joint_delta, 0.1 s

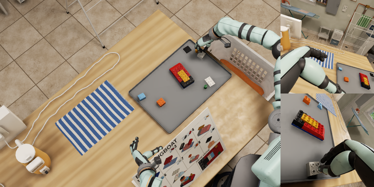R joints 62 99 -74 70 157 -57 -43, 493 -572 63, 0 0 -100, 89 45 0, 5, tips 13 30 105, 18 47 105, 4 48 105. L joints 98 63 -52 95 120 -65 99, 547 42 362, -15 -84 -53, -98 6 19, 81, tips 13 10 103, 18 -89 104, 3 -90 105. Torso joints 223. Base. Camera 355 363 1701, 20 -35 -92, -94 -34 -8

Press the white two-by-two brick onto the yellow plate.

R491493500497502509490496t500502500i500499500m500499500 Li500500500m500500500 B500500500
